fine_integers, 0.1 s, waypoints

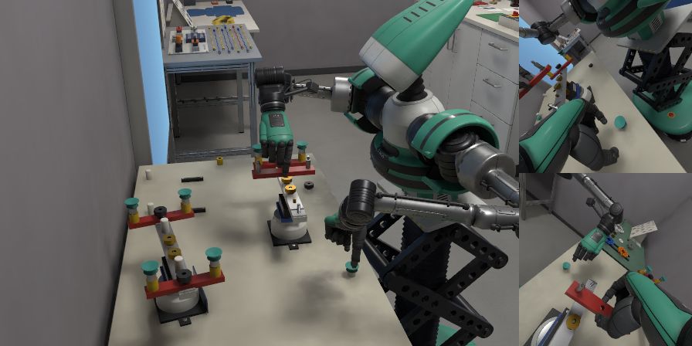R 434 71 218, 0 -1 -100, 14 99 -1, 10, tips 16 29 124, 15 63 125, 7 44 63, -10 43 56, -22 42 51. L 343 272 87, -1 0 -100, 16 99 0, 29, tips 15 -16 124, 15 -77 125, 7 -43 74, -10 -40 66, -21 -39 59. Base. Camera 787 1196 786, -23 -87 -44, -96 27 -3
43399,7084,21840,2200,31318,-125,1025,1567,2851,12388,1513,6309,12522,665,4444,6290,-988,4262,5606,-2190,4184,5111,34315,27247,8723,-2523,-31256,64,2905,1536,-1633,12408,1514,-7740,12528,660,-4336,7438,-997,-3980,6592,-2110,-3927,5915,0,0,0

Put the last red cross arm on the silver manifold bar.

42284,13741,19768,2228,31264,8,0,1843,5490,11392,2012,3652,11320,662,4449,6287,-999,4286,5600,-2128,4087,5169,34345,27238,8690,-2539,-31280,47,2903,1565,-1568,12385,1473,-7686,12521,663,-4338,7365,-1007,-4068,6516,-2091,-3961,5873,51,41,-2
